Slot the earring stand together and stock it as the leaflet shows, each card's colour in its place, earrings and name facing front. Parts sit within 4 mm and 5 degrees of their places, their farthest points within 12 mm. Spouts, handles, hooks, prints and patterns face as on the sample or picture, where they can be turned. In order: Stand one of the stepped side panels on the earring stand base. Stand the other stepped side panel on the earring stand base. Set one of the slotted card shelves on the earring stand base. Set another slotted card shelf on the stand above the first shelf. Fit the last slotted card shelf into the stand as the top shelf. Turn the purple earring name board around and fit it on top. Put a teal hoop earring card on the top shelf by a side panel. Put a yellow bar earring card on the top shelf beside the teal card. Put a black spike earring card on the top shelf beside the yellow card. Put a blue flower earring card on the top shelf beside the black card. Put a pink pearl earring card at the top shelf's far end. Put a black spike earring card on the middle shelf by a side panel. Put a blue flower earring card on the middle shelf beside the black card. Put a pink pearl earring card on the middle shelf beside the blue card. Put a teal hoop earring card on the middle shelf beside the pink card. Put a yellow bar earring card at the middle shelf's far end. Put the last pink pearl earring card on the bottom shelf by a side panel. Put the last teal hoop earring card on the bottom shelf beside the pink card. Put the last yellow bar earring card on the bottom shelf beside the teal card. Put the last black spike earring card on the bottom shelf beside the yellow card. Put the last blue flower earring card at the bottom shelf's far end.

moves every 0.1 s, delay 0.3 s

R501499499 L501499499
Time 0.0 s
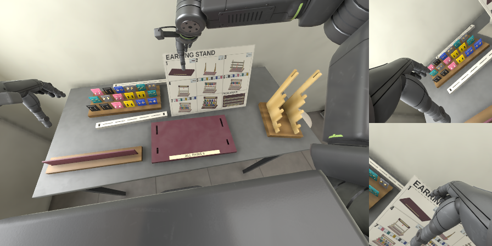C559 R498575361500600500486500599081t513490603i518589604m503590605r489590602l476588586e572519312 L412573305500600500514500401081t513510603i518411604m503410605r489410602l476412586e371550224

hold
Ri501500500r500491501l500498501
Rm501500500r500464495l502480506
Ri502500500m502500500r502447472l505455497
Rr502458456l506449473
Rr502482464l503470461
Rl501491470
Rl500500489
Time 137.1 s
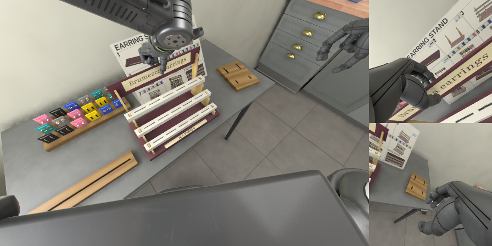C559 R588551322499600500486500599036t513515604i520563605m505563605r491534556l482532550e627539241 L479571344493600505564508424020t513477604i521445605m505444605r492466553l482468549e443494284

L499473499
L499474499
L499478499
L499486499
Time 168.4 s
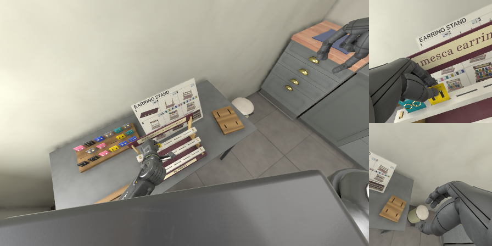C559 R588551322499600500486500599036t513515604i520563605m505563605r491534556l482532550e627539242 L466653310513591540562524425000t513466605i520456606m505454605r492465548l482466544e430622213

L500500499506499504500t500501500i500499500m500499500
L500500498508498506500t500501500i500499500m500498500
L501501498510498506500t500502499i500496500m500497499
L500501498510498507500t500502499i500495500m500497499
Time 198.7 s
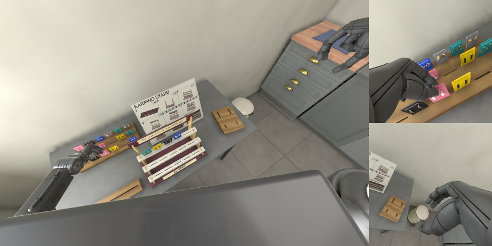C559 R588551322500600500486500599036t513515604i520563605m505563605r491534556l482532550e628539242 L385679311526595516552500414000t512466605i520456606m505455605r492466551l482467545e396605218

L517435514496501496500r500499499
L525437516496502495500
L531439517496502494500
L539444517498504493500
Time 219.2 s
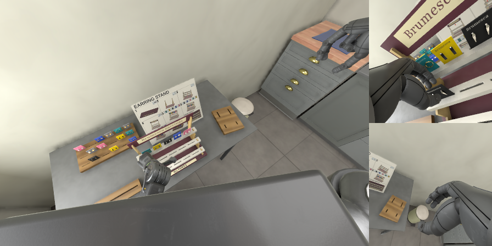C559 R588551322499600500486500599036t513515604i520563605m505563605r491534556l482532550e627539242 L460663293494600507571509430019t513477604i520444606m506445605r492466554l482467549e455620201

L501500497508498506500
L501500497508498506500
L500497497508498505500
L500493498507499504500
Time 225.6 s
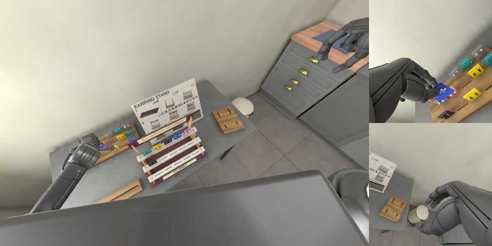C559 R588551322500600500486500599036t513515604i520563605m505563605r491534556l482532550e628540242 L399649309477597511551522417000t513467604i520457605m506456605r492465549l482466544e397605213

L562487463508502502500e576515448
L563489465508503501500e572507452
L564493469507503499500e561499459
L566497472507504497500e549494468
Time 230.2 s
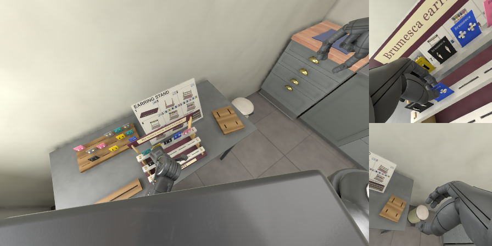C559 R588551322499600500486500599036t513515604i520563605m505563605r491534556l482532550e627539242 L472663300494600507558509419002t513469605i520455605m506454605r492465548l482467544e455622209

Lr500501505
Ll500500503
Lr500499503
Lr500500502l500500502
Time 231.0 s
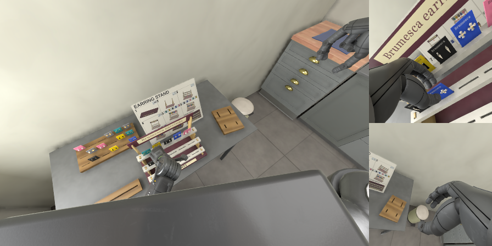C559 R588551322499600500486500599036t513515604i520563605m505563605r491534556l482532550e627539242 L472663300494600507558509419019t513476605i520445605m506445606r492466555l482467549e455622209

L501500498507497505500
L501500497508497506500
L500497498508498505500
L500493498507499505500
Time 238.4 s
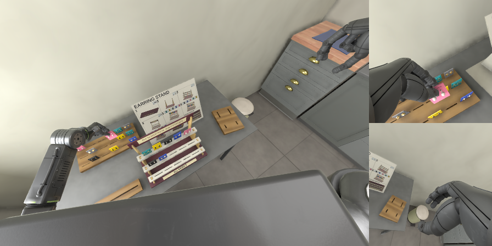C559 R588551322500600500486500599036t513515604i520563605m505563605r491534556l482532550e628539242 L404651325535593509549490413000t513467605i520457606m506457606r491466549l482466544e401610225

L554455500503503490500e477482515
L555457498503502490500e475478517
L556460495504502490500e476478519
L558464492505502491500e485485519
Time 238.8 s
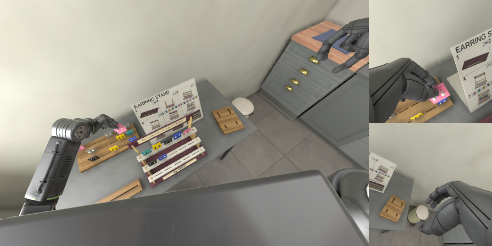C559 R588551322500600500486500599036t513515604i520563605m505563605r491534556l482532550e627539242 L424633326545589509545487412000t513467605i520457606m506457606r491466549l482466544e400610229

L560468490506502491500e493492519
L563475486507501493500e512509515
L565484483508499495500t502489497i499504499r500499499l500499499e528523510
L564498478508498499500e540532502
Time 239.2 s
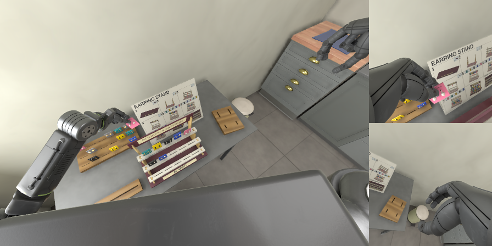C559 R588551322500600500486500599036t513515604i520563605m505563605r491534556l482532550e628539241 L443620325553584513542487410000t513467605i520457606m506457606r491466549l482466544e393603234

L561512475507496502500
L554527472506495506500
L546539472504495509500
L537549473503494511500e544523468
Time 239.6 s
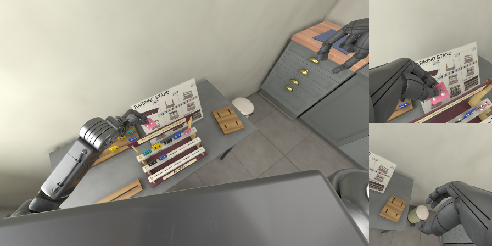C559 R588551322500600500486500599036t513515604i520563605m505563605r491534556l482532550e627539241 L463616320556580520543493410000t514466605i521456606m506457606r491465548l482465543e400609238

L530555475502494512500e550520458
L522559478501495512500e555516450
L517559481500496511500e550510453
L511555486499497509500
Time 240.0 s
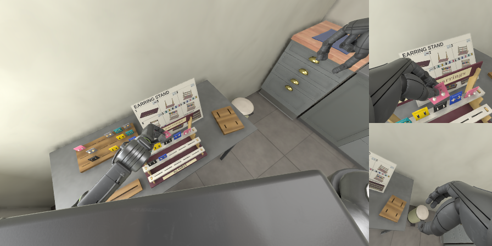C559 R588551322499600500486500599036t513515604i520563605m505563605r491534556l482532550e627539241 L477627313548584527548500412000t514466605i521456606m506457606r491465548l482465543e415619232

L507548490500498506500
L503537494
L500527496500499502500
L499516498
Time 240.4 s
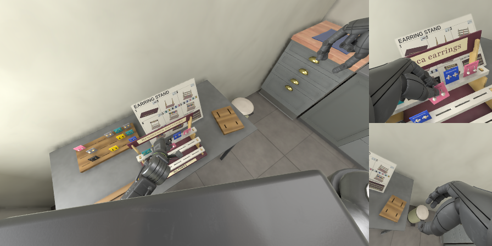C559 R588551322499600500486500599036t513515604i520563605m505563605r491534556l482532550e627539242 L483649307535589529552507415000t514466605i521456606m506457606r491465548l482465543e430623217

hold
hold
hold
hold
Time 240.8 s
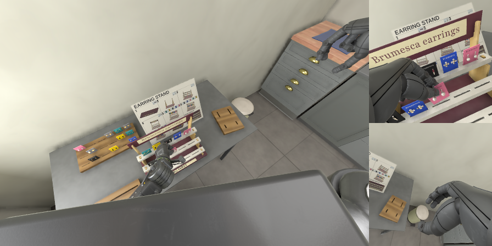C559 R588551322500600500486500599036t513515604i520563605m505563605r491534556l482532550e627539242 L484658306532590530553509416000t514466605i521456606m506457606r491465548l482465543e433623214

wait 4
L498499500
hold
hold
L499500499
hold
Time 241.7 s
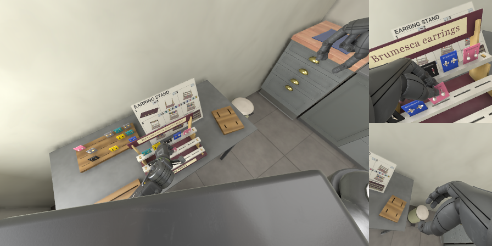C559 R588551322499600500486500599036t513515604i520563605m505563605r491534556l482532550e627539242 L484658306532590530553509416000t514466605i521456606m506457606r491465548l482465543e433623214

hold
L499501499501501500500
L499503498502503500500
L499505497502505500500
L498506497
L497506499
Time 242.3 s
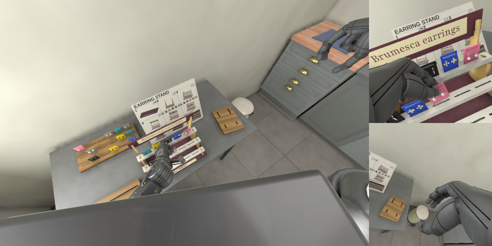C559 R588551322499600500486500599036t513515604i520563605m505563605r491534556l482532550e627539242 L484658306532590530553509415000t514466605i521456606m506457606r491465548l482465543e433623214

L497506500500501502500
L500506502498501505500
L503505502496500508500
L504505502495497509500
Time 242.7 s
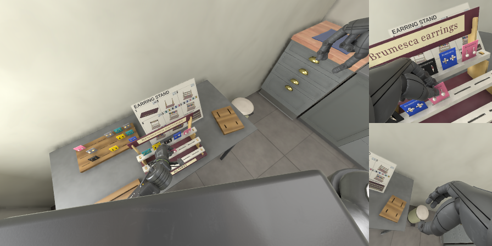C559 R588551322499600500486500599036t513515604i520563605m505563605r491534556l482532550e627539242 L483660305533589530549510414000t514466605i521456606m506457606r491465548l482465543e431622214

L503505502496493508500
L501505502498490505500
L500503501499492503500
hold
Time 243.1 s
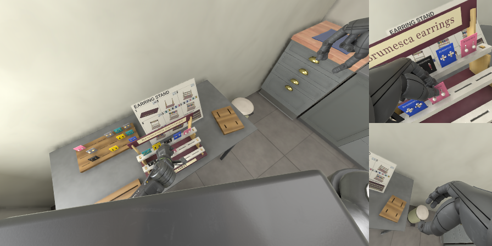C559 R588551322499600500486500599036t513515604i520563605m505563605r491534556l482532550e627539242 L484662306525593526549511414000t514466605i521456606m506457606r491465548l482465543e433623216

Lt501489496i499504499r500499500
hold
hold
hold
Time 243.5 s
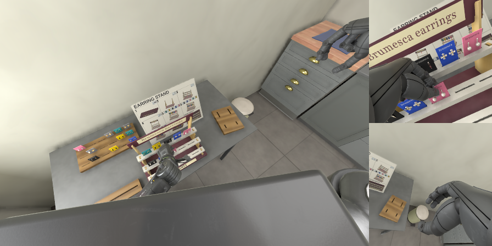C559 R588551322499600500486500599036t513515604i520563605m505563605r491534556l482532550e627539242 L484663307520594527556512418000t514466605i521456606m506457606r491465548l482465543e439624217

Lt500495499i499502500m499503499
Lt500501500i500499500m500499500
hold
Lt500501500i500498501m500498500
Lt500502500m500498500
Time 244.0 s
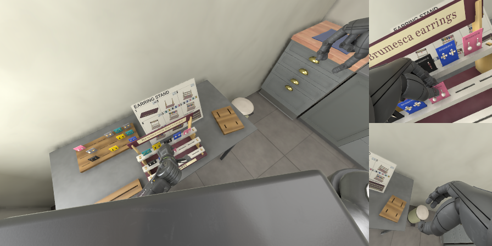C559 R588551322499600500486500599036t513515604i520563605m505563605r491534556l482532550e627539242 L484663307520594527556512418000t514467605i521456606m506456606r492464548l482465543e439624217

Lt500503500i499497500m500497500
Lt500508499i499491499m500492499r500502502l500501503
L500500499t499508499i499490499m500491499r500501504
Li500493499r500501503
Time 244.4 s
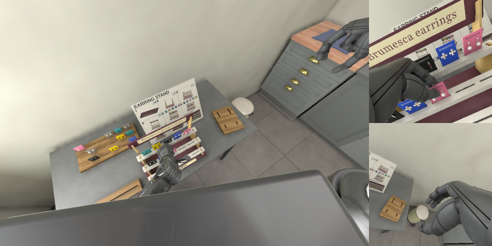C559 R588551322499600500486500599036t513515604i520563605m505563605r491534556l482532550e627539242 L484663307520594527556512418003t514469605i521454607m506454606r492464548l482465543e439624217

Lt499502500m499497500r500500502l501502503
L499500499r500500502l501501503
hold
L499500499501499500500r500500502
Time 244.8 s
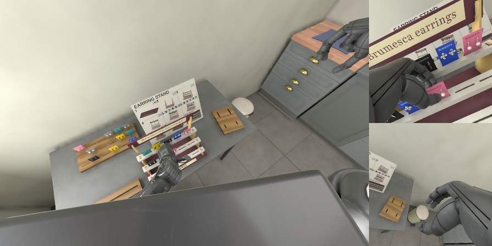C559 R588551322499600500486500599036t513515604i520563605m505563605r491534556l482532550e627539242 L484663307520594527556512418019t513477604i520445605m506445605r492466551l482466546e440624217

L499500499502499501500r500500502l500500501
L499500499504498503500
L500500498506497504500e504500499
L500500498507496505500
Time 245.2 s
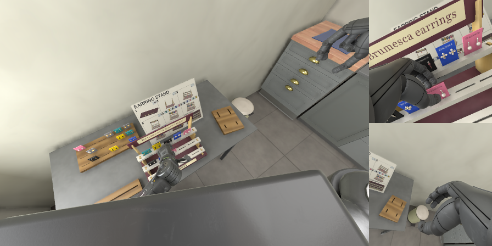C559 R588551322499600500486500599036t513515604i520563605m505563605r491534556l482532550e627539242 L484663307519594527556512418020t512477605i520444605m505445605r492466554l482467549e440624217

L501500498508496506500
L501497498507496506500
L501493498507498505500
L500490498506499505500
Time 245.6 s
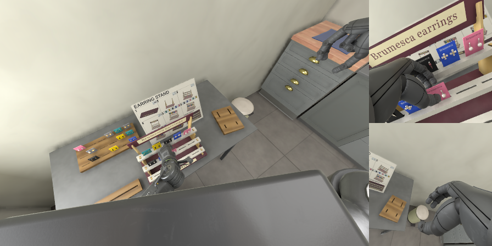C559 R588551322499600500486500599036t513515604i520563605m505563605r491534556l482532550e627539242 L484663307515593533558519421020t512477605i520444605m505445605r492466555l482467550e441624216

L500488498506500504500
L500486498506500504500
L500485498506500504500
L498478499
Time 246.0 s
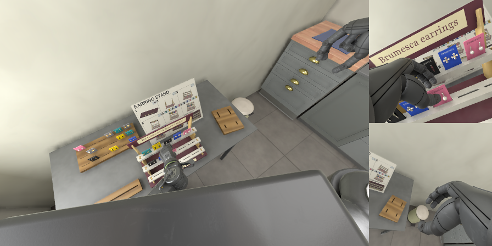C559 R588551322499600500486500599036t513515604i520563605m505563605r491534556l482532550e627539242 L484662307508591540559529424020t512477605i520444605m505445605r492466555l482467550e442624215

L496469501
L491457504499500500500e505499495
L484448508497501498500e508499496
L475444513496501497500e513500497
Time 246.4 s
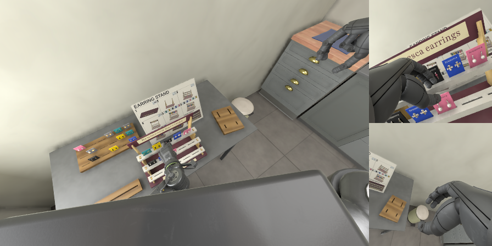C559 R588551322499600500486500599036t513515604i520563605m505563605r491534556l482532550e627539242 L484655306504589546557536426020t512477605i520444605m505445605r492466555l482467550e443624214

L466445518496501497500e512501505
L457452524495502496500
L450463528494502496500
L445478532493502495500
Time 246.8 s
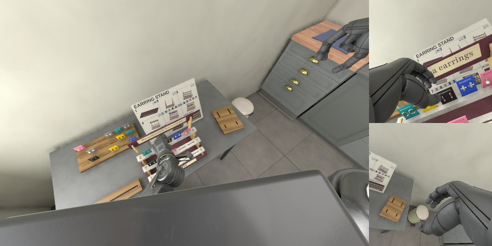C559 R588551322499600500486500599036t513515604i520563605m505563605r491534556l482532550e627539242 L479639310506590543557532425020t512477605i520444605m505445605r492466555l482467550e444624213

L442493533493503495500
L442508533494503495500
L444520532494502495500
L446530529494502496500e464494518
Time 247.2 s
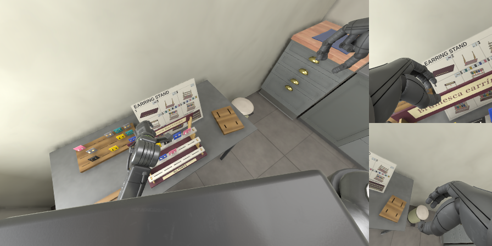C559 R588551322499600500486499599036t513515604i520563605m505563605r491534556l482532550e627539242 L465629318511592537557525422020t512477605i520444605m505445605r492466555l482467550e443625220

L449538527495502496500e465493514
L451544524495502496500
L453547523496502496500
L455550521496501497500
